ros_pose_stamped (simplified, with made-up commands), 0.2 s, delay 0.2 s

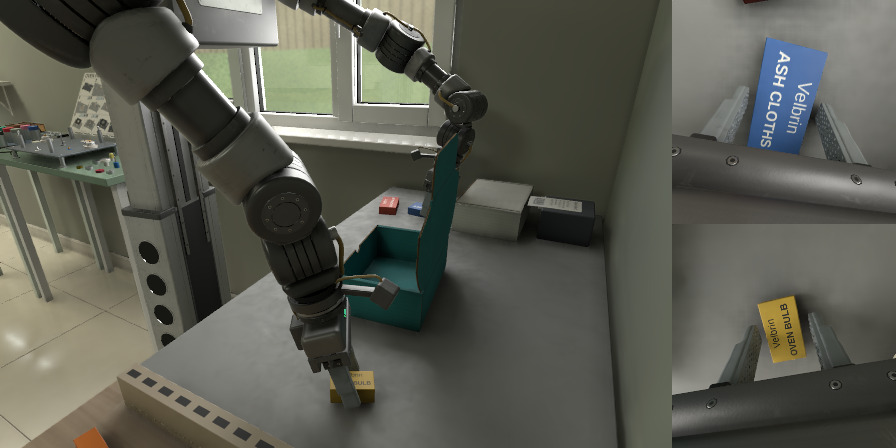R 487 -364 823, 25 9 -96, 32 -95 0, 49. L 492 322 823, -25 7 -96, 27 96 0, 69. Base. Camera 625 -751 1224, -34 86 -39, 94 35 -3
right_pose: {position: {x: 0.4868, y: -0.3642, z: 0.8230}, orientation: {x: -0.977, y: -0.162, z: -0.133, w: 0.023}}
right_gripper: {position: 0.0493}
left_pose: {position: {x: 0.4924, y: 0.3215, z: 0.8232}, orientation: {x: -0.136, y: -0.982, z: -0.016, w: 0.131}}
left_gripper: {position: 0.0692}
base: {forward: 0.0000, left: 0.0000, turn_left: 0.000}

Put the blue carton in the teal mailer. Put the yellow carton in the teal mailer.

right_pose: {position: {x: 0.4869, y: -0.3642, z: 0.8193}, orientation: {x: -0.977, y: -0.162, z: -0.135, w: 0.022}}
left_pose: {position: {x: 0.4923, y: 0.3213, z: 0.8180}, orientation: {x: -0.135, y: -0.982, z: -0.017, w: 0.130}}
base: {forward: -0.0001, left: 0.0000, turn_left: 0.000}
